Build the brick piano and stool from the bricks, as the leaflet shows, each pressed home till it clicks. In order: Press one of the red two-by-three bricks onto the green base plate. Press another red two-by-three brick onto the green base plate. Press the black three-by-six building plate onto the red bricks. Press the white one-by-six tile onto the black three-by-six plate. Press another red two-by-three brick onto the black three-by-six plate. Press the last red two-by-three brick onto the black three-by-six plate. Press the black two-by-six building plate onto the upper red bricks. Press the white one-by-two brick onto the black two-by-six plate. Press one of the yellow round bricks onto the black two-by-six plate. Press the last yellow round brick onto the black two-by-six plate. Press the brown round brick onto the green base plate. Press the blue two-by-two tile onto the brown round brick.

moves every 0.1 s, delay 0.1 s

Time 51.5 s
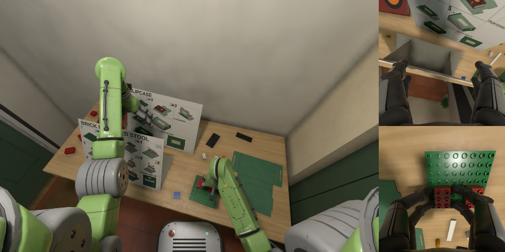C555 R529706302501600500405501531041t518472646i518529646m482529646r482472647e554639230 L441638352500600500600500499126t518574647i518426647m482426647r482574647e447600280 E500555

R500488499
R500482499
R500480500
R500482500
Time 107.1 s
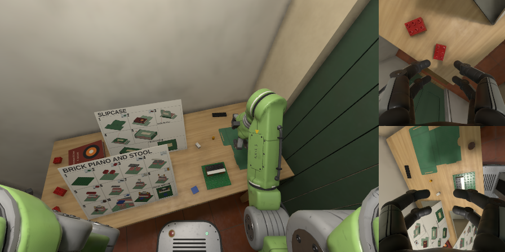C555 R549638336500597526501526403040t518472631i518528630m482528630r482472631e549620255 L340690270501600500580499440045t518531646i518470647m482470647r482530647e414629252 E500555

hold
hold
hold
hold
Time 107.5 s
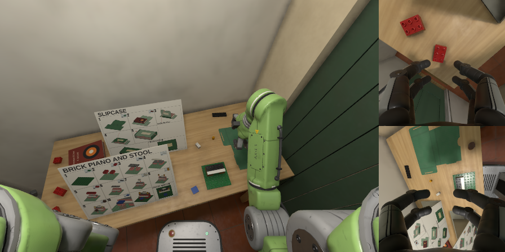C555 R549638336500597526501526403040t518472631i518528630m482528630r482472631e549620255 L340693270500600500580500440045t518531646i518470647m482470647r482530647e415629252 E500555

hold
hold
L500500501
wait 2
L501501500
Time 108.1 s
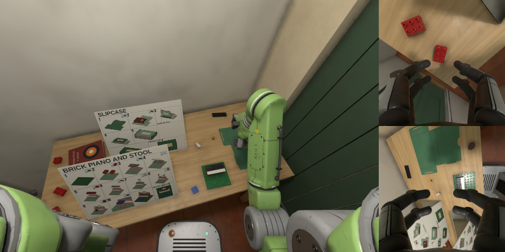C555 R549638336500597526501526403040t518472631i518528630m482528630r482472631e549620255 L340693270500600500580500440045t518531646i518470647m482470647r482530647e415629252 E500555

hold
L501503501500501500500
L503510504500506500500
L504517509500511500500
L505520511500514500500
L504521511501513501500
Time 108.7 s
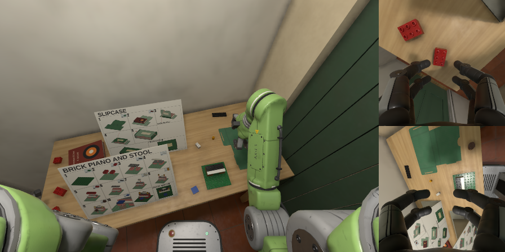C555 R549638336500597526501526403040t518472631i518528630m482528630r482472631e549620256 L341697272500600500575500434045t518531646i518470647m482470647r482530647e415630253 E500555

L503522506
L502521502
L501516499500500500500
L500511500
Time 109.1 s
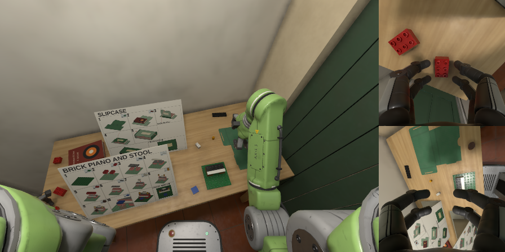C555 R549638336500597526501526403040t518472631i518528630m482528630r482472631e549620255 L342705275500600500567500425045t518531646i518470647m482470647r482530647e415632253 E500555

L500506500
L501504500
hold
hold
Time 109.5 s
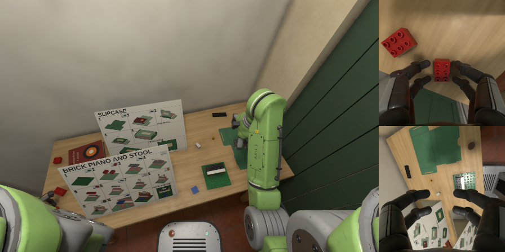C555 R549638336500597526501526403040t518472631i518528630m482528630r482472631e549620255 L342709275500600500567500425045t518531646i518470647m482470647r482530647e414632254 E500555

L500501499i500501500m500501500r500499500
Lt500495500i500505500m500505500r500495500
L499501499500501500500
L500500499t500495500i500505500m500505500r500495500
Lt500495500i500505500m500505500r500495500
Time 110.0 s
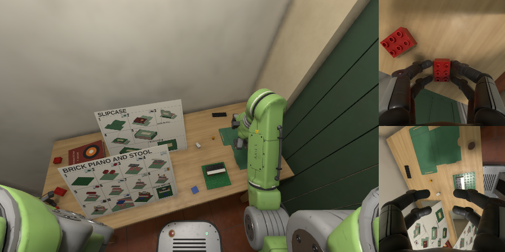C555 R549638336500597526501526403040t518472631i518528630m482528630r482472631e549620255 L342709275500600500566500425037t518526646i518473647m482473647r482527647e414632254 E500555

Lt500495500i500505500m500505500r500495500
Lt500495500i500505500m500505500r500495500
Lt500498500i500502500m500505500r500495500
Lt500495498i500509497m500508497r500492497
Lt500484494i500523491m500523491r500477491
L500500500t500475489i500536482m500535482r500465482
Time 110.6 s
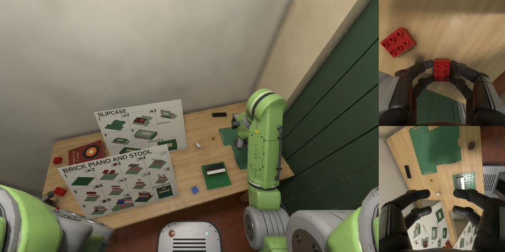C555 R549638336500597526501526403040t518472631i518528630m482528630r482472631e549620255 L342709275500600500566500425029t518522647i518477647m482478647r482522647e414632254 E500555

L500498500t500474487i500537480m500537480r500463480
L500494500t500474488
L501489499i500536481m500536481r500464481
L501485499
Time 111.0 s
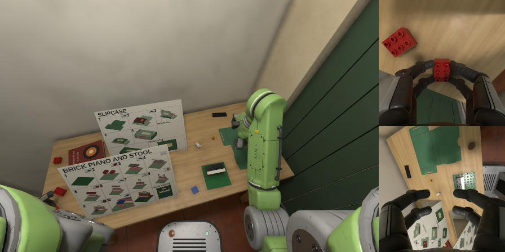C555 R549638336500597526501526403040t518472631i518528630m482528630r482472631e549620255 L342707275500600500566500425025t518520646i518479646m482479646r482520646e414632254 E500555

L501481499t500475488
L500478500
L500485500
hold
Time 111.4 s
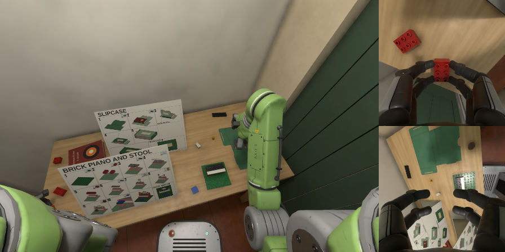C555 R549638336500597526501526403040t518472631i518528630m482528630r482472631e549620255 L342700275500600500566500425025t518520646i518479646m482479646r482520646e416631253 E500555

hold
hold
R513507498498504501500 L500490499
R527515496496508502500e504495495 L500477499e500499500
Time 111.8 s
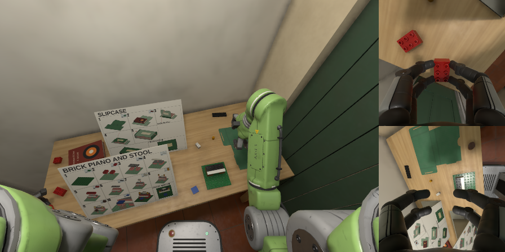C555 R549638336500597526501526403040t518472631i518528630m482528630r482472631e549620255 L342698275500600500566500425025t518520646i518479646m482479646r482520646e415630253 E500555

R538521494495511503500e503496495 L501465500500501500500e500494500
R543523493494513503500e506498499 L501458500500502500500e499495501
R546525493493514502500 L500450500500502500500
R547526493493514502500 L500446499499502500500
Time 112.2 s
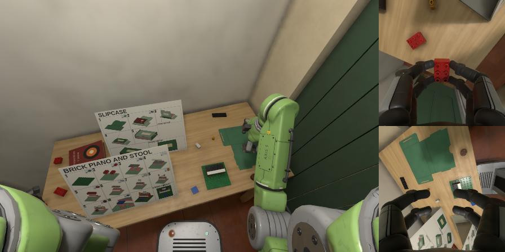C555 R563646334499598519486519403040t518472631i518528630m482528630r482472631e551620255 L342686275499600501565501424025t518520646i518479646m482479646r482520646e416630253 E500555

R547525493493514501500 L500443500499503499500
R547526492493514501500 L501443501500503499500
R545524492493514500500 L501444504500503499500
R541522493494513500500 L503446510500503499500
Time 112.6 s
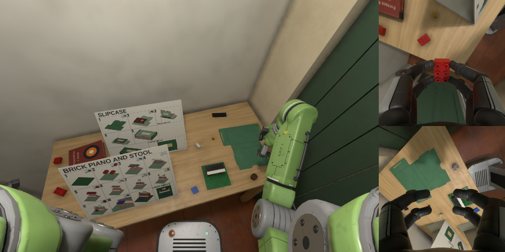C555 R582656330499600509467508406040t518472631i518528630m482528630r482472631e556621258 L342663275499600500562501422025t518520646i518479646m482479646r482520646e413622254 E500555

R535519495495511499500 L508452522500503499500
R528516496496508499500 L513460533500502499500
R517509497498505499500 L518473543500502499500
L521485548500503499500
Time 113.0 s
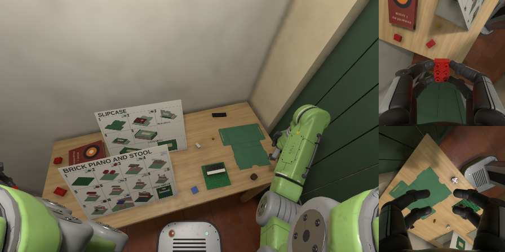C555 R596664328499600501452500412040t518472631i518528630m482528630r482472631e560622263 L345643284499600500559501419025t518520646i518479646m482479646r482520646e412608258 E500555

L525494550500503499500
L528498549500503500500
R500501500 L531501547500503500500
L534501546
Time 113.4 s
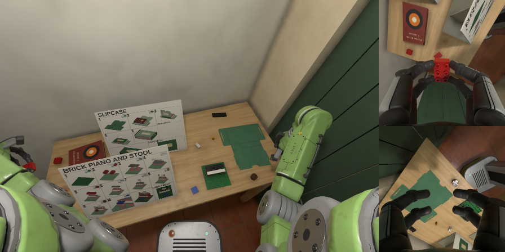C555 R598665328500600500451500413040t518472631i518528630m482528630r482472631e561622263 L355638304500600499556500417025t518520646i518479646m482479646r482520646e416602265 E500555

L536501544501502499500
L538500542501503499500
L540500539501503500500
L542501537501503500500
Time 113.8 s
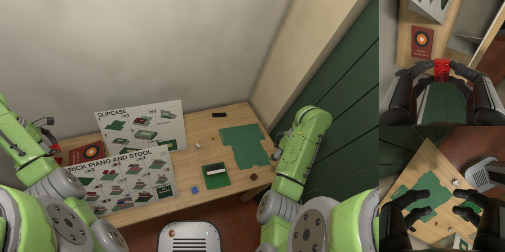C555 R598665328500600500451500413040t518472631i518528630m482528630r482472631e561622263 L369638322500600499553500415025t518520646i518479646m482479646r482520646e421601272 E500555

L545501535501503499500
Re500501500 L547501533501503499500e517491510
L548501530500503499500
L549500528500503500500
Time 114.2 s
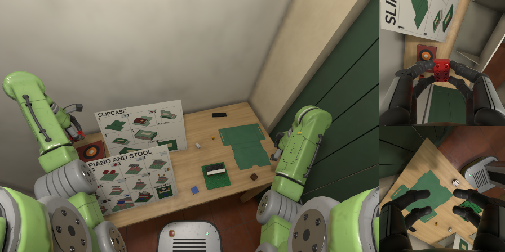C555 R598665328500600500451500413040t518472631i518528630m482528630r482472631e561623263 L387639337500600500549500413025t518520646i518479646m482479646r482520646e428599276 E500555

L550500525501502500500
L552500522501502499500
L553501520501503499500e518503508
L554500517500503499500e518504507
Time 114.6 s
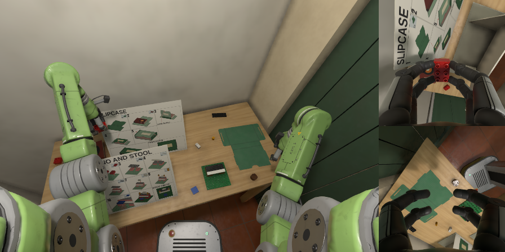C555 R598665328500600500451500413040t518472631i518528630m482528630r482472631e561623263 L408639348499600500546500411025t518520646i518479646m482479646r482520646e436597279 E500555

L555501514500503499500e519503506
L555499512500503499500
L556501508500503499500
L557500505501503500500
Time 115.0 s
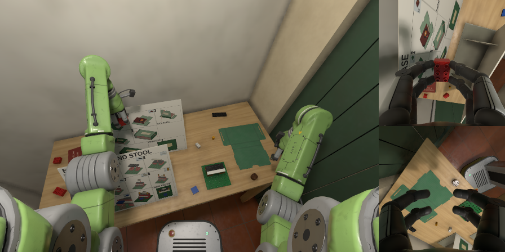C555 R598664328500600500451500413040t518472631i518528630m482528630r482472631e561623263 L431638355500600499542500409025t518520646i518479646m482479646r482520646e443597282 E500555

Re500499500 L557501502e520504501
L557501499500502499500e519504501
L557501496500503499500e519500499
L556500494500503499500e519497497
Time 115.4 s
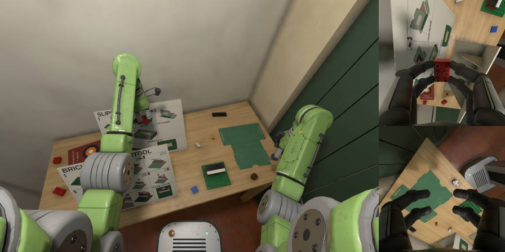C555 R598664328500600500451500413040t518472631i518528630m482528630r482472631e561622263 L454637357499600500539500408025t518520646i518479646m482479646r482520646e452597283 E500555

L556501490500503499500e519499497
L556501487500503499500e519500496
L555501484500503499500e519500495
L554500482500503499500e518499495
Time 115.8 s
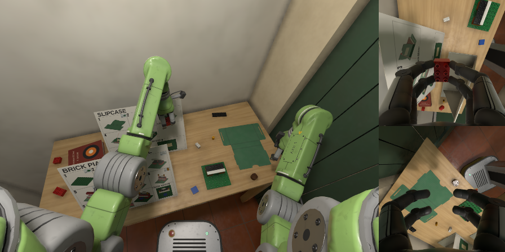C555 R598664328500600500451500413040t518472631i518528630m482528630r482472631e561622263 L478638353499600500535500406025t518520646i518479646m482479646r482520646e460596281 E500555

L552500479e518499493
L551500477500502499500e518501493
L550501473500503499500e518502492
L549503471500503499500e517501491
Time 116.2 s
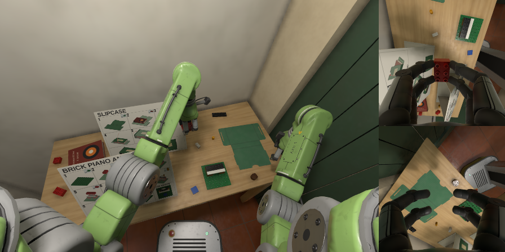C555 R598664328500600500451500413040t518472631i518528630m482528630r482472631e561622263 L500637345500600500532500405025t518520646i518479646m482479646r482520646e468596279 E500555

L547508469500503499500e516503489
Re500499500 L543516469500503500500e514508489
L536529471500503499500
L527540476500503499500
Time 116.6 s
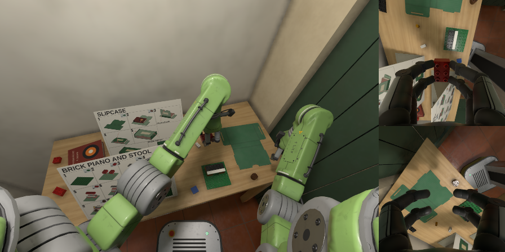C555 R598663328500600500451500413040t518472631i518528630m482528630r482472631e561622263 L520640333499600500528501404025t518520646i518479646m482479646r482520646e474598274 E500555

L516550484
L507555492500502499500
L502558497500503499500
L499558499500503499500
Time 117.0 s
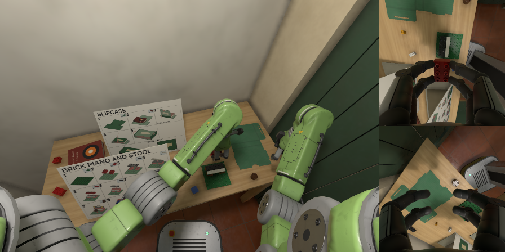C555 R598663328500600500451500413040t518472631i518528630m482528630r482472631e561621263 L528659326500600500525500403025t518520646i518479646m482479646r482520646e476608271 E500555

L499555500500503499500
L498550500
L498544500501502499500
L498537500501502499500
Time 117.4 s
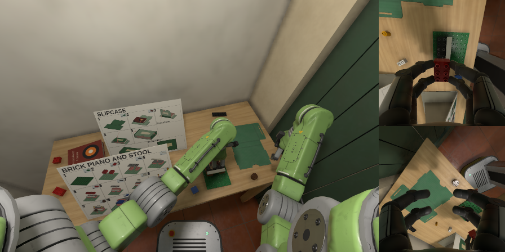C555 R598663328500600500451500413040t518472631i518528630m482528630r482472631e561621263 L528681326500600499521499402025t518520646i518479646m482479646r482520646e476617270 E500555

L499529500
L499521500
L499512500
hold
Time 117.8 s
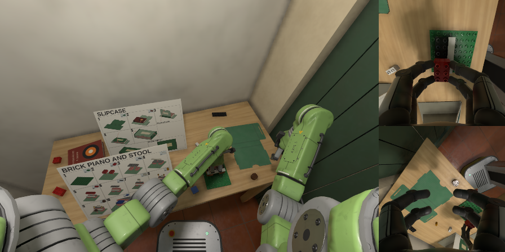C555 R598663328500600500451500413040t518472631i518528630m482528630r482472631e561621263 L528693326500600499519499402025t518520646i518479646m482479646r482520646e476620271 E500555

hold
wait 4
L499501499
hold
hold
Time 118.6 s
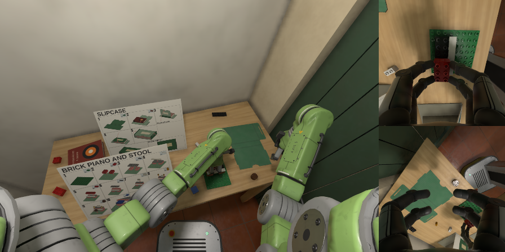C555 R598663328500600500451500413040t518472631i518528630m482528630r482472631e561621263 L528695326500600500519500402025t518520646i518479646m482479646r482520646e476621270 E500555

hold
L498504499
L497507499501500501500
L497508499
L499507499
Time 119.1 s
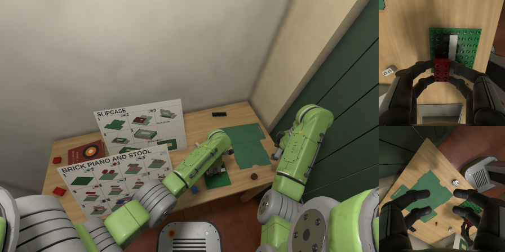C555 R598663328500600500451500413040t518472631i518528630m482528630r482472631e561621263 L527696326499600500519500402025t518520646i518479646m482479646r482520646e475621270 E500555

L499505500
L499504499
hold
hold
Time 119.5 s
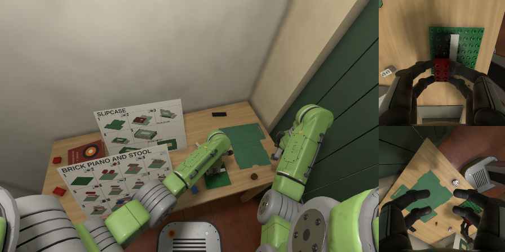C555 R598663328500600500451500413040t518472631i518528630m482528630r482472631e561621263 L527698326499600500519501402025t518520646i518479646m482479646r482520646e475622270 E500555

hold
L500502500500500499500
hold
L499502500
L499502500
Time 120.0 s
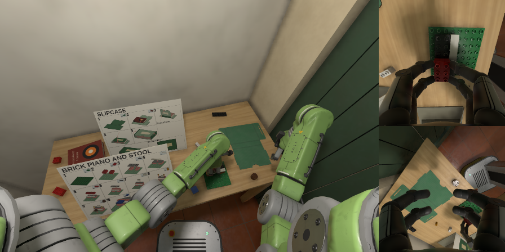C555 R598663328500600500451500413040t518472631i518528630m482528630r482472631e561621263 L527699326500600500519500402025t518520646i518479646m482479646r482520646e475622270 E500555

L499503499
L500504499
L500504499
L500506499
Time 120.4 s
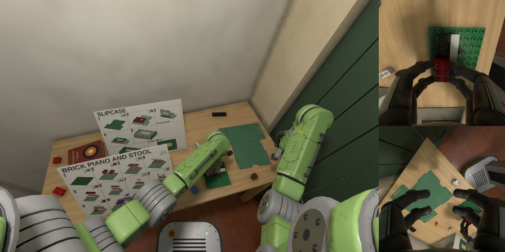C555 R598663328500600500451500413040t518472631i518528630m482528630r482472631e561621263 L527699326500600501519500402025t518520646i518479646m482479646r482520646e475622270 E500555

L500508499
L499509499
L499511499
L499512499
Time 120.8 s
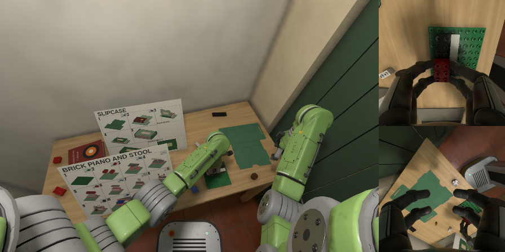C555 R598663328500600501451500413040t518472631i518528630m482528630r482472631e561621264 L527700327501600501519501402025t518520646i518479646m482479646r482520645e476623271 E500555

L499512499
R500501500 L499513499
hold
L499512498
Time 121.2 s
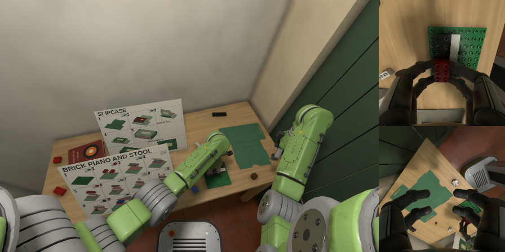C555 R598663328500600501451501413040t518472631i518528630m482528630r482472631e561622264 L528700327501600501519501402025t518520645i518479646m482479646r482520645e476623272 E500555

L499509498
L498505498
L499503498
L499501498
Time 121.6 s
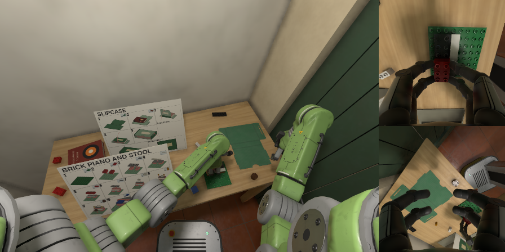C555 R598663328500600500451500413040t518472631i518528630m482528630r482472631e561621263 L527700326500600501519501402025t518520645i518479646m482479646r482520645e476623271 E500555

hold
L499501499
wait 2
Lt500487495i500520493m500520493r500481493
Lt500499500i500501500m500501500r500499500
Lt500501500i500499500m500499500r500501500
L499501499t500501500i500499500m500499500r500501500
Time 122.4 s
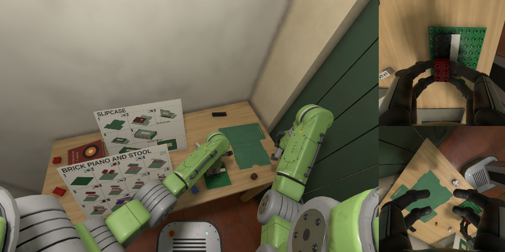C555 R598663328500600500451500413040t518472631i518528630m482528630r482472631e561621263 L527700326500600501519500402029t518522646i518478646m482478646r482522646e475623271 E500555

Lt500501500i500499500m500499500r500501500
Lt500502500i500498500m500498500r500502500
Lt500505500i500495500m500495500r500505500
Lt500506500i500495500m500495500r500506500
Lt500504500r500507500
Lr500506501
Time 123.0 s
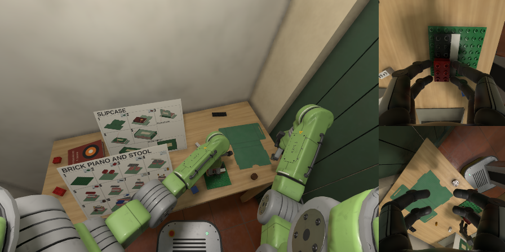C555 R598663328500600500451500413040t518472631i518528630m482528630r482472631e561621263 L527700326500600500519500402040t518528646i518472646m482473646r482527646e475623270 E500555

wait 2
L500500499
L500499499r500501501
L500497499
L499493500r500498500
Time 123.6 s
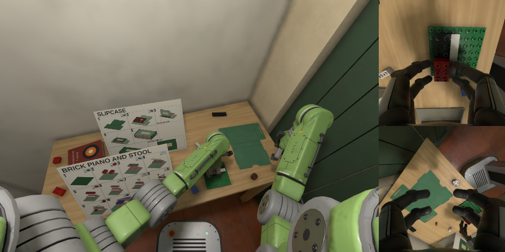C555 R598663328500600500451500413040t518472631i518528630m482528630r482472631e561621263 L527700326500600500519500402041t518528646i518471646m482472646r482531647e475622270 E500555

L499488500
L499482499r500497499
L500481499
L500485499r500499500
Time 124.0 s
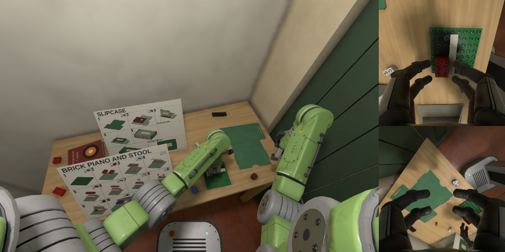C555 R598663328500600500451500413040t518472631i518528630m482528630r482472631e561621263 L527695326500600501519500402041t518528646i518471646m482472646r482530647e475621270 E500555

L500492499
L499496500
hold
hold
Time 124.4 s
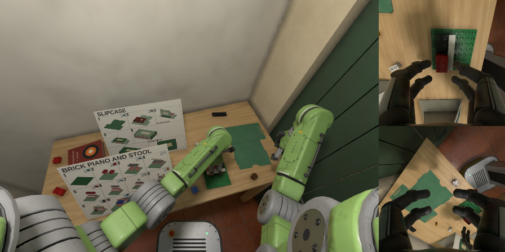C555 R598663328500600500451500413040t518472631i518528630m482528630r482472631e561621263 L527690326500600501519500402041t518528646i518471646m482472646r482529647e475620270 E500555

L500501499
hold
hold
L500501499
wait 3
L500490499t500502501i500498500m500498500r500502500
L500477499
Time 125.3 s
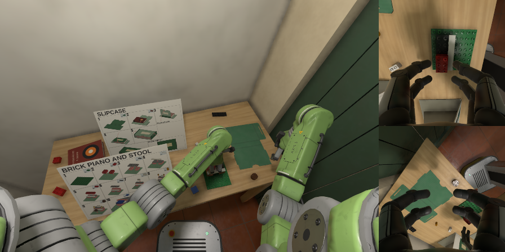C555 R598663328500600500451500413040t518472631i518528630m482528630r482472631e561621263 L527690326500600500519500402041t518528646i518471646m482472646r482529647e475620270 E500555

L500465499500501500500
L499458499499502500500
L499450499499502500500e501483502
L498445500500503500500e502481503
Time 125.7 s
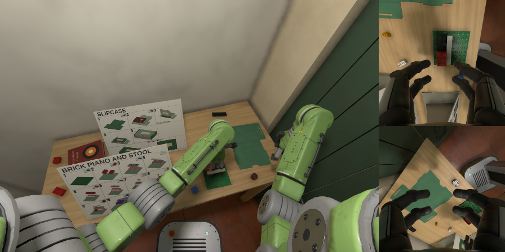C555 R598663328500600500451500413040t518472631i518528630m482528630r482472631e561621263 L527677326501600501518500402045t518530647i518470646m482470646r482530647e474615269 E500555

L495444504500503501500
L490447509499503501500
L478459520499503501500
L467472530499503500500
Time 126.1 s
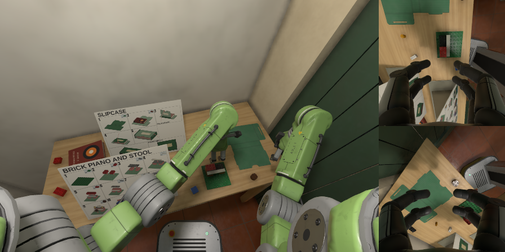C555 R598665328500600500451500413040t518472631i518528630m482528630r482472631e560622263 L525656328501600501514501401045t518530647i518470646m482470646r482531647e475608271 E500555

L458487534499502500500
L454496534500502500500
L451501531500503501500
L450501529500503501500e485504514
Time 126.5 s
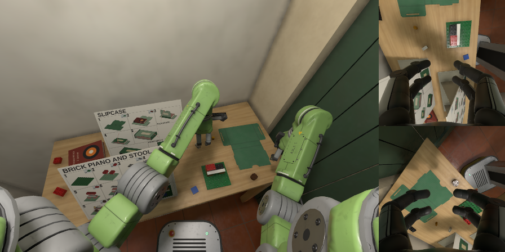C555 R598664327500600500451500413040t518472631i518528630m482528630r482472631e560622263 L510648341501600500510500401045t518530647i518470646m482470646r482531647e470603277 E500555

Re500500501 L449500526501503501500e484506513
L447500524501503501500
L446500521501503500500
L445501518
